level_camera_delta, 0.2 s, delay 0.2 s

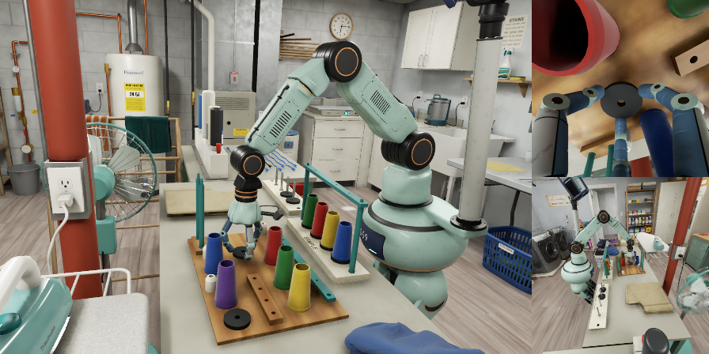R -35 478 867, 0 100 0, -66 0 -75, 53, tips 0 -32 147, 30 17 146, -31 18 146. Base. Camera 525, 2 29 96, 100 -5 0

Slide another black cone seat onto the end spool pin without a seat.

R516472587500493499485t500505499i495497499m505497499 B500500500
